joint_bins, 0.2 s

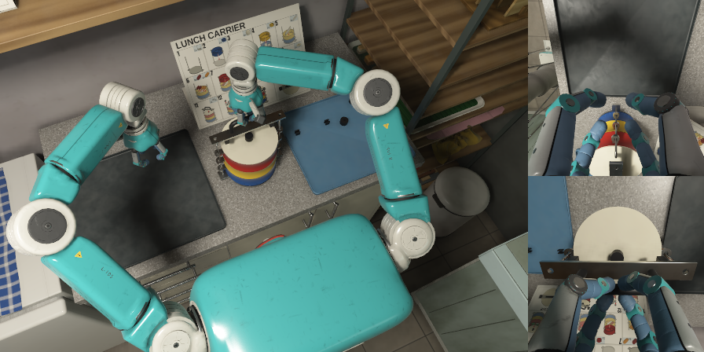R joints 121 35 -93 72 124 -91 11, 482 -63 274, 1 -2 -100, 68 73 -1, 10, tips 0 -11 121, 12 0 122, 0 13 122, -13 0 122. L joints 130 56 -111 88 -49 83 93, 470 204 275, 0 -1 -100, 67 74 -1, 34, tips 0 23 123, 23 0 123, 0 -24 123, -23 0 124. Torso joints 467. Base. Camera -93 126 1156, 40 -17 -90, -38 -93 0

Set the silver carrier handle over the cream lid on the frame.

125 129 128 133 125 133 130 0 128 128 128 128 128 128 128 128 128 128 128 128 128 128 128 128 128 128 128 69 128 128 128 128 128 128 128 128 128 128 128 128 128 128 128 128
